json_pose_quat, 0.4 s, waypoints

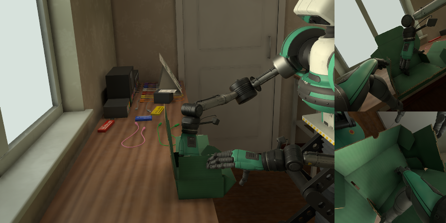R 526 -58 794, 31 -33 -89, -15 91 -39, 96, tips 15 -36 107, 22 129 108, 4 130 108, -12 131 104, -31 124 85. L 402 103 849, 53 -34 -77, -80 9 -59, 96, tips 15 17 120, 20 -112 121, 4 -112 122, -13 -112 119, -28 -110 99. Base. Camera 572 1081 1371, 1 -96 -30, -100 0 -5
{"right": {"position": [0.526, -0.058, 0.794], "rotation": [0.140, -0.106, 0.967, -0.185], "gripper": 0.096, "thumb": [0.015, -0.036, 0.107], "index": [0.022, 0.129, 0.108], "middle": [0.004, 0.130, 0.108], "ring": [-0.012, 0.131, 0.104], "little": [-0.031, 0.124, 0.085]}, "left": {"position": [0.402, 0.103, 0.849], "rotation": [0.106, -0.595, 0.730, -0.319], "gripper": 0.096, "thumb": [0.015, 0.017, 0.120], "index": [0.020, -0.112, 0.121], "middle": [0.004, -0.112, 0.122], "ring": [-0.013, -0.112, 0.119], "little": [-0.028, -0.110, 0.099]}, "base": [0.000, 0.000, 0.000]}

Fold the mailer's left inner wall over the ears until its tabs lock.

{"right": {"position": [0.524, -0.065, 0.778], "rotation": [0.138, -0.104, 0.963, -0.205], "thumb": [0.016, -0.036, 0.106], "index": [0.029, 0.119, 0.114], "middle": [0.004, 0.131, 0.108], "ring": [-0.012, 0.130, 0.105], "little": [-0.031, 0.125, 0.084]}, "left": {"position": [0.422, 0.082, 0.848], "rotation": [0.102, -0.621, 0.738, -0.243], "gripper": 0.095, "thumb": [0.015, 0.005, 0.124], "index": [0.021, -0.105, 0.124], "middle": [0.004, -0.107, 0.124], "ring": [-0.013, -0.105, 0.121], "little": [-0.028, -0.104, 0.102]}}
